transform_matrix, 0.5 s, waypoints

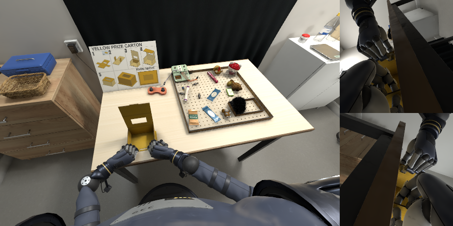R 397 35 773, 92 24 -30, -20 97 15, 0, tips 16 36 106, 20 50 107, 6 45 62, -10 43 56, -22 42 51. L 392 151 774, 93 -17 -31, 13 98 -15, 0, tips 16 -35 106, 20 -49 107, 7 -45 63, -10 -43 56, -22 -42 51. Head -7 54. Camera 122 -9 1391, 58 -7 -81, -13 -99 0
right matrix: -0.331 -0.201 0.922 0.397 0.077 0.968 0.239 0.035 -0.941 0.150 -0.305 0.773; gripper: 0.000; thumb: 0.016 0.036 0.106; index: 0.020 0.050 0.107; middle: 0.006 0.045 0.062; ring: -0.010 0.043 0.056; little: -0.022 0.042 0.051
left matrix: -0.334 0.126 0.934 0.392 -0.104 0.980 -0.169 0.151 -0.937 -0.154 -0.315 0.774; gripper: 0.000; thumb: 0.016 -0.035 0.106; index: 0.020 -0.049 0.107; middle: 0.007 -0.045 0.063; ring: -0.010 -0.043 0.056; little: -0.022 -0.042 0.051
head: -0.128 0.949

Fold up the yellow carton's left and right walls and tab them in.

right matrix: -0.334 -0.205 0.920 0.398 0.075 0.967 0.243 0.035 -0.940 0.150 -0.307 0.775; thumb: 0.021 0.052 0.096; index: 0.023 0.034 0.093; middle: 0.006 0.044 0.063; little: -0.021 0.040 0.052
left matrix: -0.339 0.127 0.932 0.392 -0.101 0.980 -0.171 0.151 -0.936 -0.152 -0.319 0.774; thumb: 0.021 -0.051 0.097; index: 0.024 -0.032 0.092; ring: -0.010 -0.044 0.056
